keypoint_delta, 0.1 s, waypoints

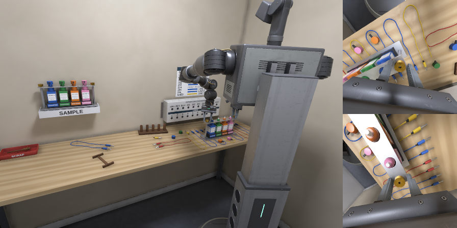R 578 515 1511, 0 100 0, -22 0 98, 37. L 314 515 1374, 0 100 0, -98 0 22, 38. Base. Camera 1477, 2 33 94, 100 -5 0

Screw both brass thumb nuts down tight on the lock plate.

R500499500492501532508501467 L500500500534501493465501507 B500500500
